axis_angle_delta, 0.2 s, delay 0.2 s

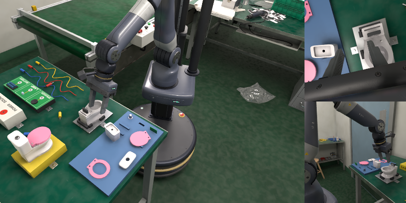R 469 -220 905, 35 -16 -92, -41 -91 0, 50. Base. Camera 1012 57 1513, -71 -8 -69, -17 98 6

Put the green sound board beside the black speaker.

position: -0.4 9.0 -1.6; rotation: 0.65 0.76 0.00 0.5
base: 0.0 0.0 0.0
